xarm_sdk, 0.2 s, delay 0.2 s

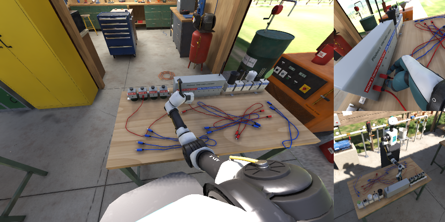R 627 -405 65, 75 -15 -64, -26 -96 -9, 6, tips 9 32 124, 15 63 125, 7 44 68, -10 41 61, -22 40 55. Base. Head -22 48. Camera 71 -33 635, 61 -25 -75, -37 -93 0
arm.set_servo_cartesian([626.5, -405.3, 64.5, -172.4, -49.7, -21.0])
arm.set_gripper_position(53)
arm.move_thumb(9.3, 32.4, 123.7)
arm.move_index(15.2, 63.2, 125.3)
arm.move_middle(6.6, 43.6, 68.2)
arm.move_ring(-10.3, 41.1, 61.0)
arm.move_little(-21.7, 40.5, 55.2)
base.move(0.0, 0.0, 0.0)
head.move(-21.9, 48.0)

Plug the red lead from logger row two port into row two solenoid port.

arm.set_servo_cartesian([619.9, -404.0, 71.4, -172.3, -49.7, -20.0])
arm.set_gripper_position(92)
arm.move_thumb(13.7, 28.6, 124.2)
arm.move_index(15.3, 64.3, 125.7)
arm.move_middle(5.7, 44.2, 72.6)
arm.move_ring(-10.2, 39.8, 65.4)
arm.move_little(-21.9, 40.4, 58.3)
base.move(-0.2, 0.0, 0.0)
